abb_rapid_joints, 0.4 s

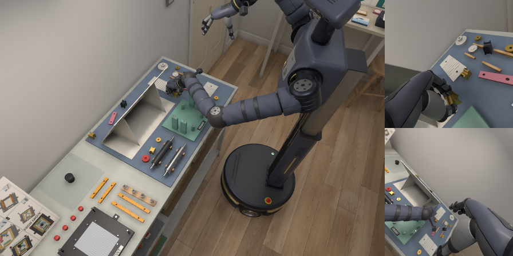R joints 126 16 -84 104 91 -96 88, 440 24 519, 0 0 -100, 100 0 0, 96, tips 15 -12 123, 21 106 124, 4 106 125, -13 107 122, -28 104 102. L joints 63 16 -84 71 45 -48 36, 634 -1 77, 1 0 -100, -88 48 -1, 16, tips 15 -27 124, 21 -58 126, 4 -59 125, -12 -52 122, -28 -54 109. Torso joints 838. Base. Camera 325 973 1194, 12 -56 -82, -97 -25 4
T_ROB_R: MoveAbsJ [125.9,16.5,-83.6,104.2,90.5,-96.1,87.7], vmax, fine, tool0;
T_ROB_R: g_MoveTo 96.0;
T_ROB_R: Set_thumb [14.9,-12.0,123.1];
T_ROB_R: Set_index [21.1,105.6,124.2];
T_ROB_R: Set_middle [3.9,106.3,125.3];
T_ROB_R: Set_ring [-12.5,106.7,121.6];
T_ROB_R: Set_little [-28.1,104.4,102.2];
T_ROB_L: MoveAbsJ [63.4,16.5,-84.4,70.7,44.5,-47.6,36.5], vmax, fine, tool0;
T_ROB_L: g_MoveTo 16.4;
T_ROB_L: Set_thumb [14.9,-27.2,124.2];
T_ROB_L: Set_index [20.7,-58.3,125.7];
T_ROB_L: Set_middle [3.8,-58.9,125.4];
T_ROB_L: Set_ring [-12.4,-51.9,121.8];
T_ROB_L: Set_little [-28.0,-53.9,109.5];
Set_torso [837.5];
Set_base [0.0,0.0,0.0];

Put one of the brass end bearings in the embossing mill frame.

T_ROB_R: MoveAbsJ [125.9,16.4,-83.7,104.2,90.4,-96.1,87.8], vmax, fine, tool0;
T_ROB_L: MoveAbsJ [66.3,27.9,-85.8,82.3,62.1,-43.6,12.7], vmax, fine, tool0;
T_ROB_L: g_MoveTo 1.4;
T_ROB_L: Set_thumb [16.2,-39.5,120.9];
T_ROB_L: Set_index [20.1,-50.4,122.7];
T_ROB_L: Set_middle [4.1,-55.7,123.6];
T_ROB_L: Set_ring [-12.4,-51.8,121.8];
T_ROB_L: Set_little [-28.0,-53.8,109.5];
Set_torso [838.5];
